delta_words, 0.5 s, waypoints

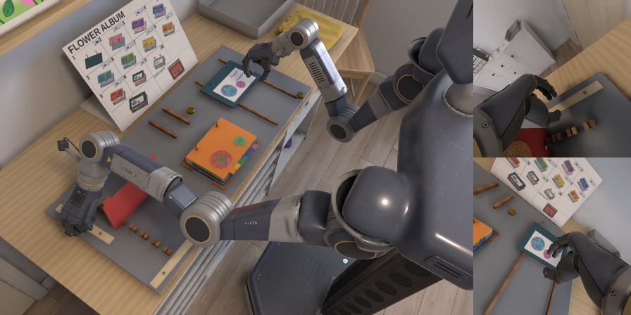R 122 813 876, 0 100 0, -84 0 54, 30, tips 15 24 124, 23 69 125, 7 69 125, -10 40 66, -22 39 59. L -331 884 380, 0 100 -1, 50 0 87, 30, tips 15 -24 124, 23 -69 125, 7 -70 125, -10 -40 66, -21 -39 60. Base. Camera 941, 6 83 56, 100 -7 0

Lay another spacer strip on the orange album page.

R right 0t500501500i500500500m500500501r500500500l500500500 L right 1 down 29t500501500r500500500l500500500 B500500500
